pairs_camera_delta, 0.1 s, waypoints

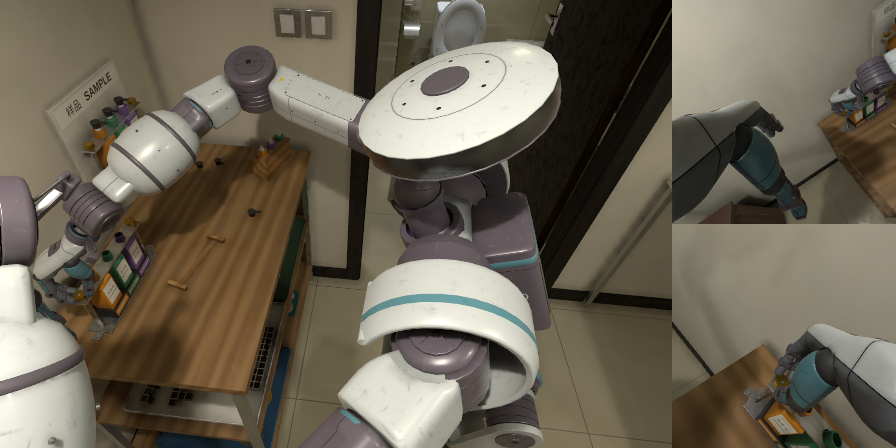R -602 159 953, -1 71 71, -97 16 -18, 16, tips 20 38 153, 34 75 155, 9 73 154. L -408 126 514, -1 71 71, 98 15 -13, 119, tips 22 14 152, 30 -130 154, 6 -130 154. Base. Camera 1761, 1 -71 -70

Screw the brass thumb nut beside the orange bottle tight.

R: position x=+0 y=-1 z=+1 rotation rx=+0.1 ry=+19.0 rz=+18.4 grip=-16 thumb thumb_x=+6 thumb_y=+32 thumb_z=-12 index index_x=-4 index_y=-18 index_z=-7 middle middle_x=-1 middle_y=-14 middle_z=-7 | L: position x=+0 y=+0 z=+0 rotation rx=-0.1 ry=+0.2 rz=+0.0 | base forward=-1 left=+0 turn_left=+0.0
